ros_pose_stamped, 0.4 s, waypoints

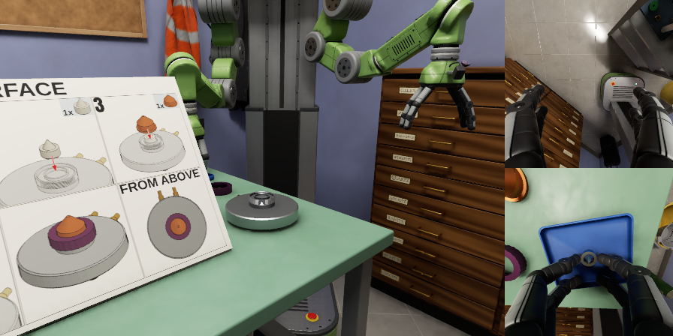R 401 -232 22, 0 0 -100, -64 -77 0, 23, tips 18 -19 147, 18 20 147, -18 19 146, -18 -19 146. L 359 391 144, 0 0 -100, 0 -100 0, 126, tips 18 74 147, 18 -74 147, -18 -74 147, -18 74 147. Base. Camera 1264 26 270, -96 -10 -26, -10 99 -1
right_pose: {position: {x: 0.4012, y: -0.2319, z: 0.0224}, orientation: {x: -0.941, y: 0.338, z: 0.000, w: 0.002}}
right_gripper: {position: 0.0230}
right_thumb: {thumb_x: 0.0182, thumb_y: -0.0191, thumb_z: 0.1467}
right_index: {index_x: 0.0184, index_y: 0.0199, index_z: 0.1469}
right_middle: {middle_x: -0.0184, middle_y: 0.0185, middle_z: 0.1465}
right_ring: {ring_x: -0.0184, ring_y: -0.0191, ring_z: 0.1463}
left_pose: {position: {x: 0.3586, y: 0.3910, z: 0.1444}, orientation: {x: -1.000, y: 0.000, z: 0.000, w: 0.001}}
left_gripper: {position: 0.1261}
left_thumb: {thumb_x: 0.0184, thumb_y: 0.0740, thumb_z: 0.1466}
left_index: {index_x: 0.0184, index_y: -0.0741, index_z: 0.1465}
left_middle: {middle_x: -0.0184, middle_y: -0.0741, middle_z: 0.1465}
left_ring: {ring_x: -0.0184, ring_y: 0.0741, ring_z: 0.1465}
base: {forward: 0.0000, left: 0.0000, turn_left: 0.000}

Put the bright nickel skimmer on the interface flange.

right_pose: {position: {x: 0.4012, y: -0.2320, z: 0.0226}, orientation: {x: -0.941, y: 0.338, z: 0.000, w: 0.002}}
right_gripper: {position: 0.0128}
right_thumb: {thumb_x: 0.0182, thumb_y: -0.0161, thumb_z: 0.1456}
right_index: {index_x: 0.0184, index_y: 0.0148, index_z: 0.1451}
right_middle: {middle_x: -0.0184, middle_y: 0.0135, middle_z: 0.1455}
right_ring: {ring_x: -0.0184, ring_y: -0.0141, ring_z: 0.1454}
left_pose: {position: {x: 0.3585, y: 0.3910, z: 0.1445}, orientation: {x: -1.000, y: 0.000, z: -0.001, w: 0.001}}
base: {forward: 0.0001, left: 0.0000, turn_left: 0.000}
